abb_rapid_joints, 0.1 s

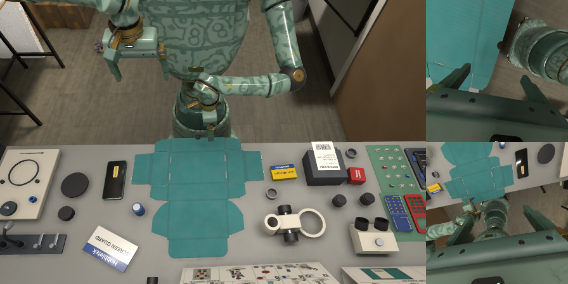R joints 126 32 -97 104 -101 114 -147, 421 -123 1200, 0 0 -100, 0 -100 0, 110. L joints 53 20 -77 111 94 -125 40, 344 45 861, 1 1 -100, -100 -6 -1, 110. Torso joints 360. Base. Camera 923 43 1683, -52 1 -85, 3 100 0
T_ROB_R: MoveAbsJ [126.2,32.4,-97.0,103.5,-100.7,114.0,-147.4], vmax, fine, tool0;
T_ROB_R: g_MoveTo 110.0;
T_ROB_L: MoveAbsJ [52.8,20.5,-76.9,111.3,94.3,-124.9,39.8], vmax, fine, tool0;
T_ROB_L: g_MoveTo 110.0;
Set_torso [360.4];
Set_base [0.0,0.0,0.0];

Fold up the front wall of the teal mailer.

T_ROB_R: MoveAbsJ [126.1,32.5,-97.0,103.5,-100.7,113.9,-147.3], vmax, fine, tool0;
T_ROB_L: MoveAbsJ [48.7,19.0,-75.5,110.9,91.1,-125.2,36.7], vmax, fine, tool0;
Set_torso [361.2];
Set_base [0.2,-0.1,0.0];
